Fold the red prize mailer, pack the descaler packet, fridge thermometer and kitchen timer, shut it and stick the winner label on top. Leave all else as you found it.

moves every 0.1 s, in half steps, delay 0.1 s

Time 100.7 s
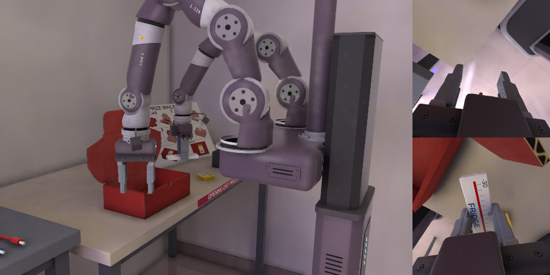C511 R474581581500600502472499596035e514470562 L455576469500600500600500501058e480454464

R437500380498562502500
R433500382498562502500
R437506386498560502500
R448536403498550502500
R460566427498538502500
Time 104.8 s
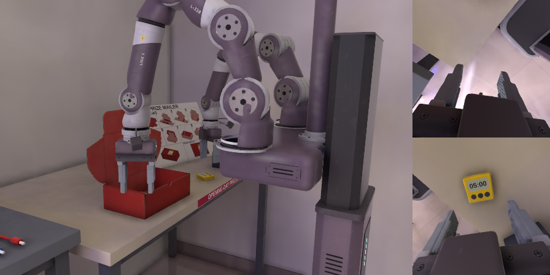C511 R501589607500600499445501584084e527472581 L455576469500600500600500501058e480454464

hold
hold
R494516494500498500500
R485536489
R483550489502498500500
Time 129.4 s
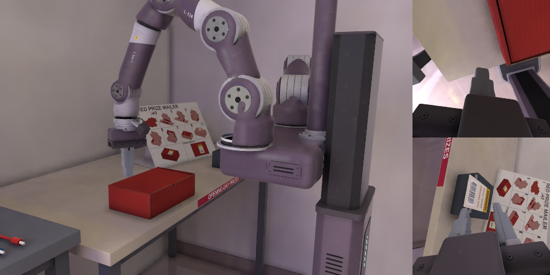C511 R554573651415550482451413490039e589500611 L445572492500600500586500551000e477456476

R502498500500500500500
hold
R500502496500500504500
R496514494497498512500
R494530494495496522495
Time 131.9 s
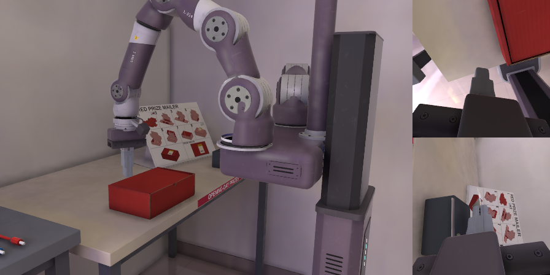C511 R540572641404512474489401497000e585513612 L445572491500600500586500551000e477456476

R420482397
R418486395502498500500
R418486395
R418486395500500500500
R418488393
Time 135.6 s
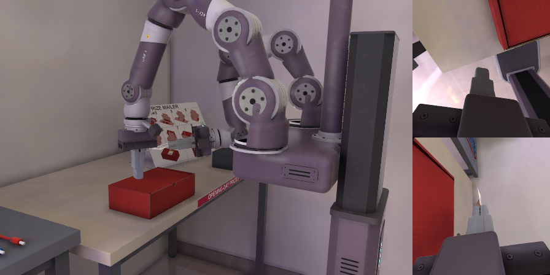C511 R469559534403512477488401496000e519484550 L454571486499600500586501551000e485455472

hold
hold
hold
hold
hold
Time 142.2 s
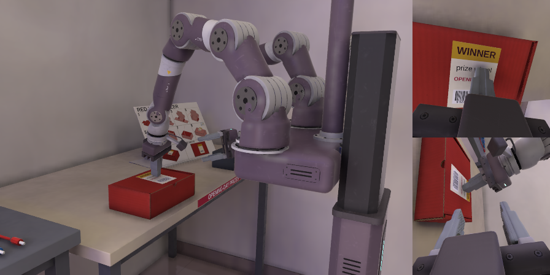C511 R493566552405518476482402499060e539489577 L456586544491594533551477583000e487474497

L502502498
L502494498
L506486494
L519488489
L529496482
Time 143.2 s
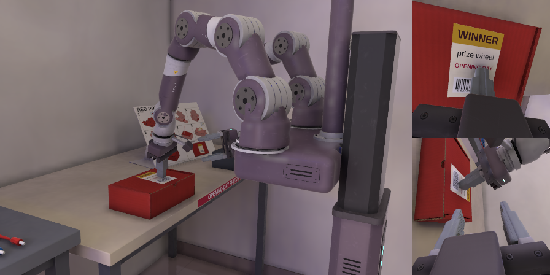C511 R493566552405518476482402499060e539489577 L461586541491594533551477583000e490473495

L502502498
L502494498
L506486494
L519486489
L531496482
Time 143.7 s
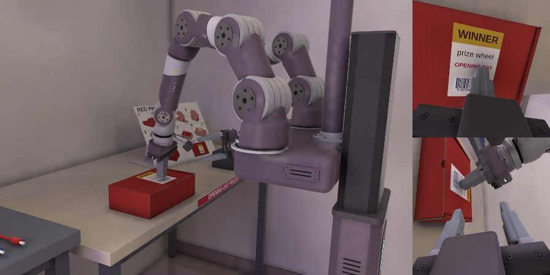C511 R492566552405518476481402499060e539489577 L462585541491594533551477583000e491472495

L523504485
L510510493
L502512496
L500508498
hold
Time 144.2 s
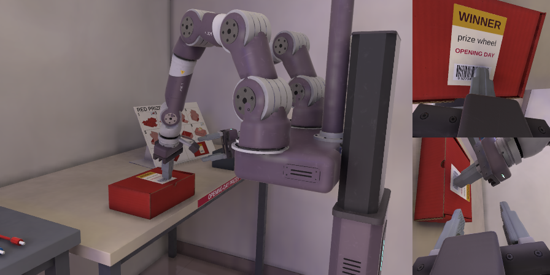C511 R493566552405518476482402499060e539489577 L466586539491594533551476582000e494473493

L500504498
hold
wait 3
R498498496
hold
R500498498
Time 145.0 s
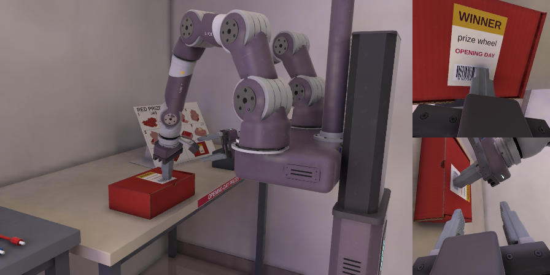C511 R492566551405518476482402499060e539489577 L466586539491594533551476582000e494473493

hold
hold
L500484498
L498462494
L488450473496500500500
L477448446492498498534
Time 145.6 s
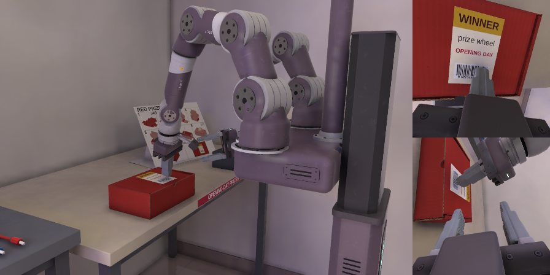C511 R492566552405518476482402499060e539489577 L466583538491594533551476583000e494469492

L466456428490498497500
L459466415488498497540
L459470415488498495534
L465474422488498495530
L474480438488498497500
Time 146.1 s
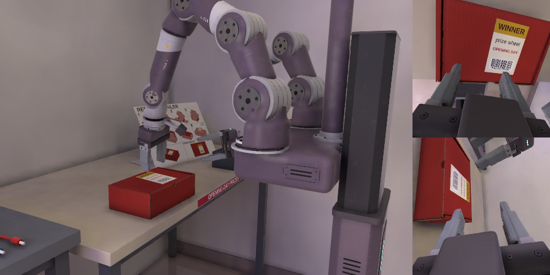C511 R492566551405518476482402499060e539489577 L457571520493597525550482585068e490458482

L481486459
L491494477496500500500
hold
hold
hold
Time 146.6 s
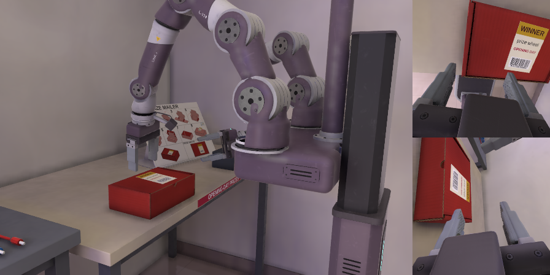C511 R492566551405518476482402499060e539489577 L452568510494598519549486586080e489455477

hold
hold
hold
hold
hold
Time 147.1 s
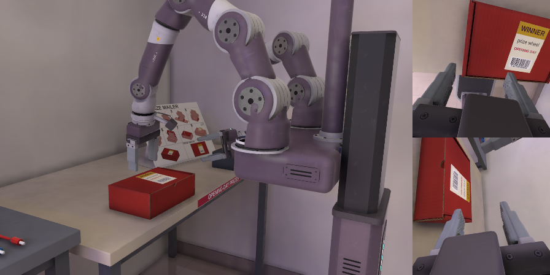C511 R492566551405518476482402499060e539489577 L452568510494598519549486586080e489455477

hold
hold
hold
hold
hold
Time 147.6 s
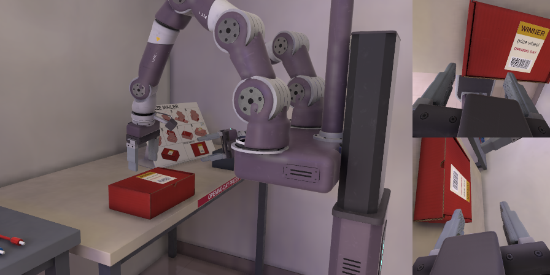C511 R492566551405518476482402499060e539489577 L452568510494598519549486586080e489455477

done
